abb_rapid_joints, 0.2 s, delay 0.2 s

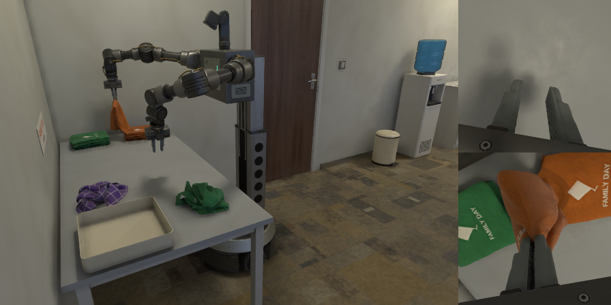R joints 106 37 -134 37 -79 35 8, 606 -569 1071, 0 0 -100, -99 16 0, 3. L joints 88 34 -105 99 -60 1 66, 523 181 932, 1 -26 -97, -100 -2 -1, 28. Torso joints 809. Base. Camera 840 1628 1454, -41 -84 -36, -89 45 -2
T_ROB_R: MoveAbsJ [105.9,36.6,-133.8,36.8,-79.4,34.5,7.8], vmax, fine, tool0;
T_ROB_R: g_MoveTo 3.4;
T_ROB_L: MoveAbsJ [87.7,34.0,-104.9,99.5,-60.4,1.2,65.7], vmax, fine, tool0;
T_ROB_L: g_MoveTo 28.2;
Set_torso [808.7];
Set_base [0.0,0.0,0.0];

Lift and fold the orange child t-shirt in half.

T_ROB_R: MoveAbsJ [105.4,35.6,-137.9,33.5,-78.3,38.9,9.7], vmax, fine, tool0;
T_ROB_R: g_MoveTo 0.0;
T_ROB_L: MoveAbsJ [87.7,34.0,-104.8,99.6,-60.4,1.2,65.7], vmax, fine, tool0;
